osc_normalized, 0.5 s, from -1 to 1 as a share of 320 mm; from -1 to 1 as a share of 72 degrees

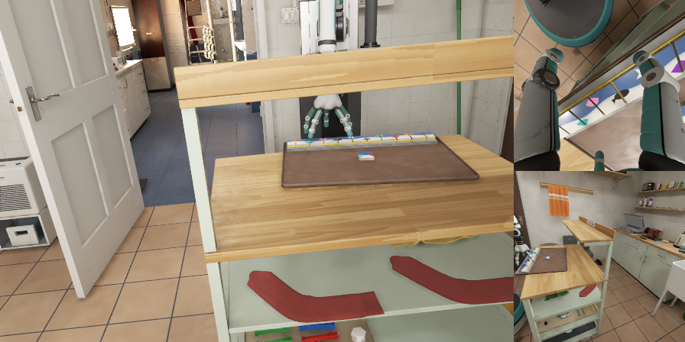R 424 -64 57, 0 -1 -100, 100 -4 0, 158, tips 0 -90 146, 82 -27 147, 68 94 130, -67 93 131, -79 -26 148. Base. Camera 1837 -216 496, -92 -8 -38, -5 99 -9

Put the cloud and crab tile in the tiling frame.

[-0.061, 0.292, -0.060, 0.001, 0.005, 0.006, -1.00, 0.000, 0.000, 0.000, -0.023, 0.009, 0.000, 0.000, 0.000, 0.000, -0.004, 0.002, -0.003, 0.022, 0.007, -0.001, 0.000, 0.000, 0.000]
